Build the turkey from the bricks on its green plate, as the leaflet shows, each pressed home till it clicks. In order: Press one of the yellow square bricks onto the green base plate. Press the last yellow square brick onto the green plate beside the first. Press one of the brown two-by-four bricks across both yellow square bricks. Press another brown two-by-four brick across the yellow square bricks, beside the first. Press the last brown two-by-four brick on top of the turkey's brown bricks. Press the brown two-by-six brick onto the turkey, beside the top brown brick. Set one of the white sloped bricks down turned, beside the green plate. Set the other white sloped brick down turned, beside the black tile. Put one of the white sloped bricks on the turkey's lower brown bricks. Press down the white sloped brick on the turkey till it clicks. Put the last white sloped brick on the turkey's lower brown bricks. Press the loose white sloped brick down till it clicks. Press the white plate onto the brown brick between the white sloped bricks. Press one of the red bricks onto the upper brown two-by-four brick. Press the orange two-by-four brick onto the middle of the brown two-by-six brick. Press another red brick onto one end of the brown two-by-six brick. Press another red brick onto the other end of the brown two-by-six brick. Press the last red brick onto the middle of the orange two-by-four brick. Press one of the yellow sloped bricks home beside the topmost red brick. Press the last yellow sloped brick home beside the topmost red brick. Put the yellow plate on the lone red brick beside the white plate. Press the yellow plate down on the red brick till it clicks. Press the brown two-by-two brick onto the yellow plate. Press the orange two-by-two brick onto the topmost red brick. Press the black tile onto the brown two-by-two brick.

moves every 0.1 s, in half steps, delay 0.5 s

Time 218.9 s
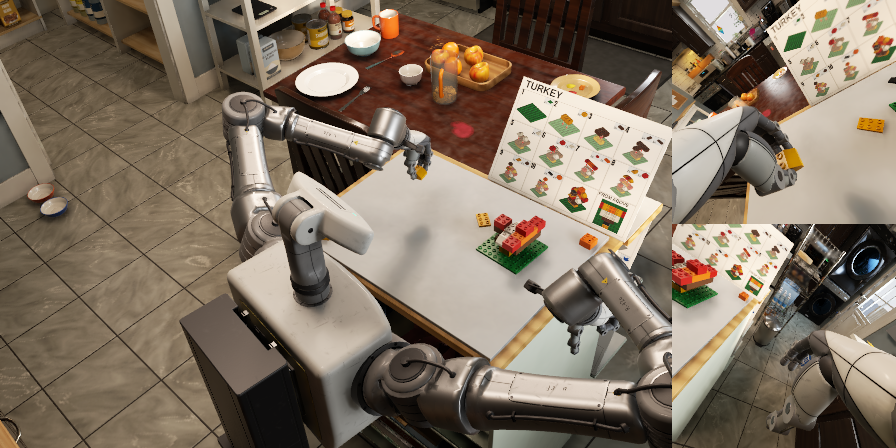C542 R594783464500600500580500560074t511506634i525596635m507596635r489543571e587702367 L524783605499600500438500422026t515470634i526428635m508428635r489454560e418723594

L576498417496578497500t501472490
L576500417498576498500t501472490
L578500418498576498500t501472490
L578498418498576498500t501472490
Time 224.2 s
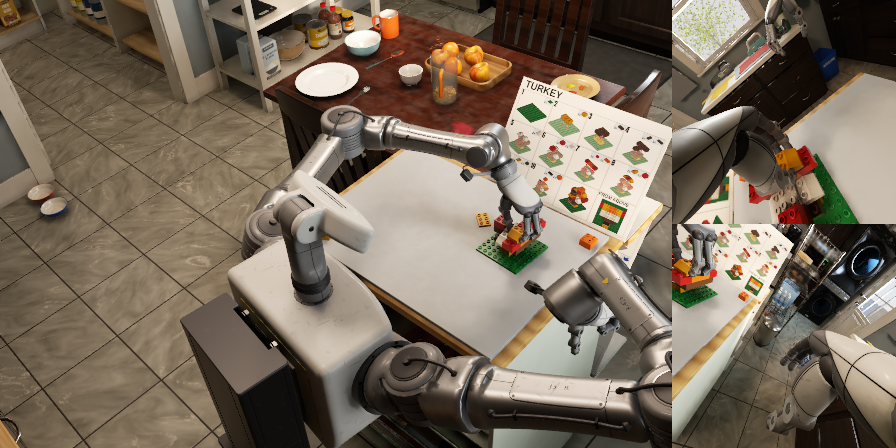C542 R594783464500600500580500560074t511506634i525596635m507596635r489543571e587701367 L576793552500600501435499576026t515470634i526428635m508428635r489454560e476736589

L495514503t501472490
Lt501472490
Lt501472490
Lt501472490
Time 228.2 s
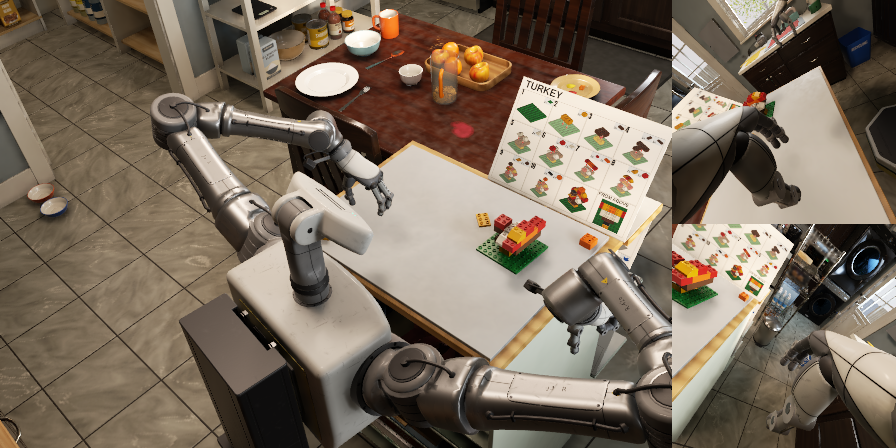C542 R593783464500600500580500560074t511506634i525596635m507596635r489543571e587702367 L484786580501600500409501541067t512491634i526408635m507407635r489456571e381707573

L481510504
L494502499500500502500
hold
hold
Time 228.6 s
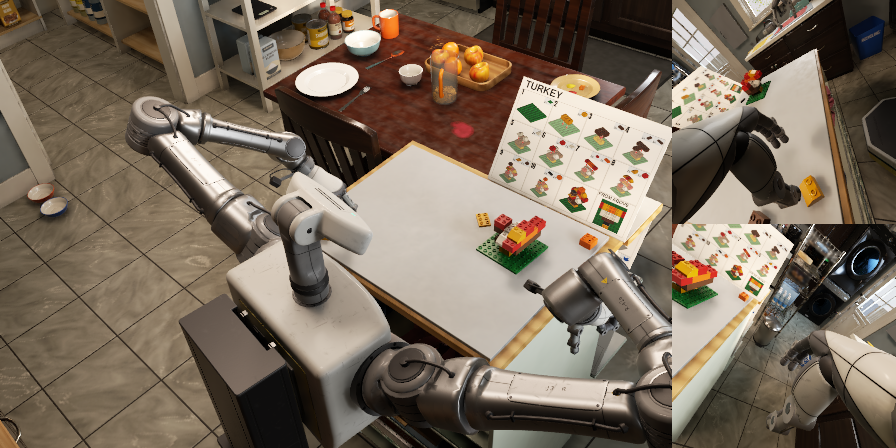C542 R593783464500600500580500560074t511506634i525596635m507596635r489543571e587702367 L461802587501600499405501531067t512491634i526408635m507407635r489456571e374703564

L498498498
hold
hold
hold
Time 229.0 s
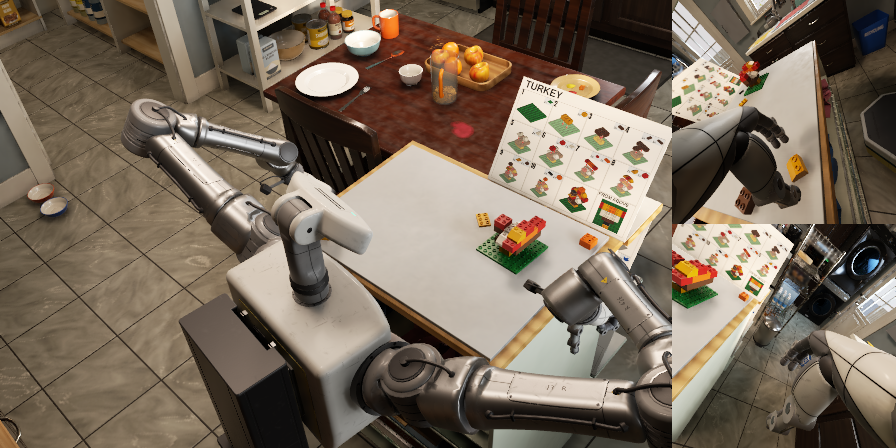C542 R593783464500600500580500560074t511506634i525596635m507596635r489543571e587702368 L455806588500600500404500529067t512491634i526408635m507407635r489456571e373703563

hold
hold
L500498498
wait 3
L503512496t501496500i500503500m500503500
L503524496t501492500i500507500m500507500
L502530498502498498500t502490500i500510500m500510500
L500528498t502489500i500511500m500511500
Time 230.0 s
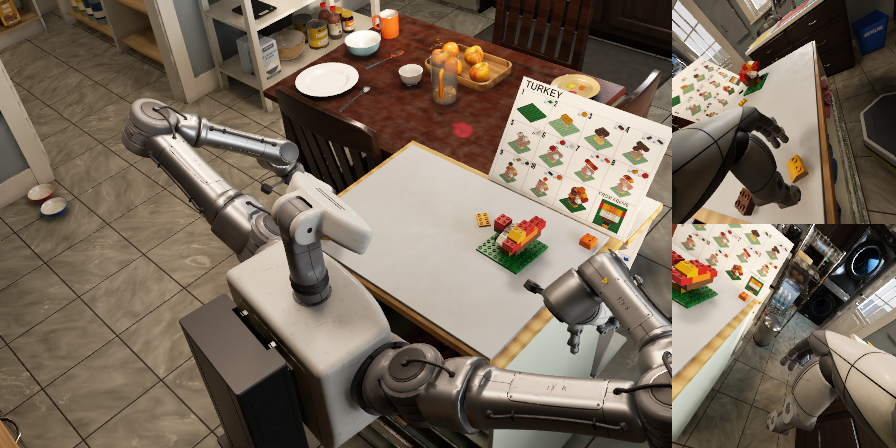C542 R593783464500600500580500560074t511506634i525596635m507596635r489543571e587702368 L456806588500600500404500529067t512491634i526408635m507407635r489456571e373703563

L498522498500500500500t502490500i500511500m500511500
L498514498t501491501i500511500m500511500
Lt501492501i500511500m500511500
L498500498t501492500i500506500m500505500
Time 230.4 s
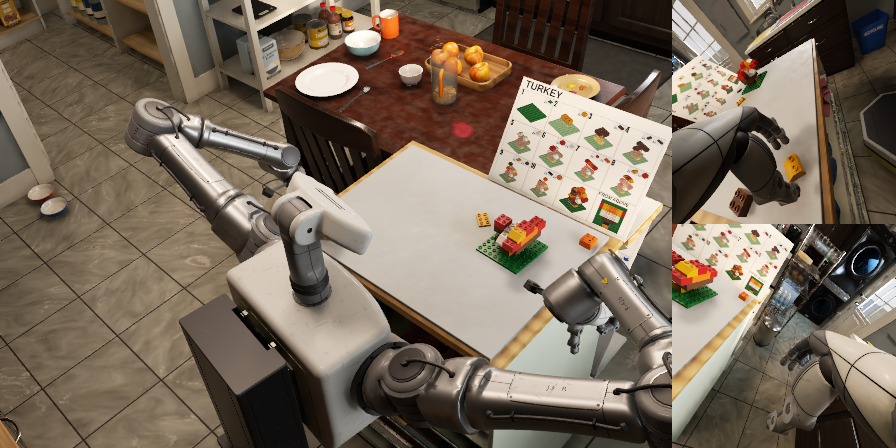C542 R593783464500600500580500560074t511506634i525596635m507596635r489543571e587702368 L456810588500600500404500529057t513486634i526413635m507412635r489456571e374704565

Lt500499499i499501499m500500499
Lt501487496i499506498m500505497r500500498
Lt502476492i498512496m499511495r500500497
Lt503469489i498516495m499514494r500500497
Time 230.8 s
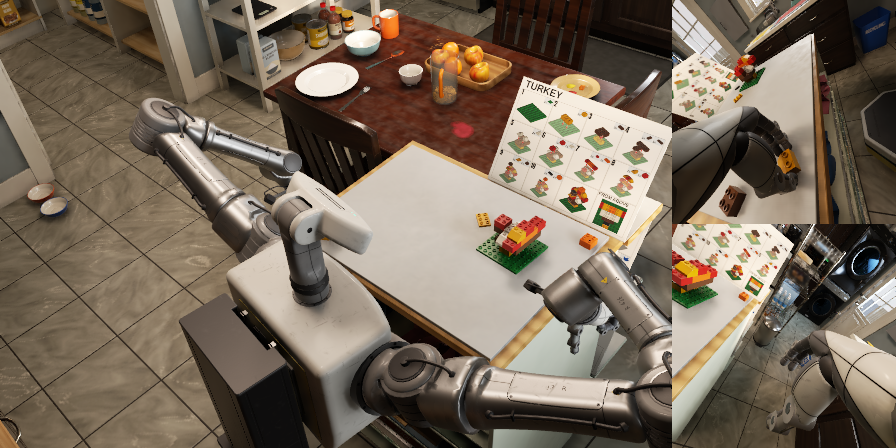C542 R593783464500600500580500560074t511506634i525596635m507596635r489543571e587702368 L456814588500600500404500529031t515474634i526427636m507426635r489456571e376706568

Lt503471490m499514495r500500497
Lt503471490i498517495m500515495r500500497
Lt502471490r500500497
Lt503471490i498516495r500500497
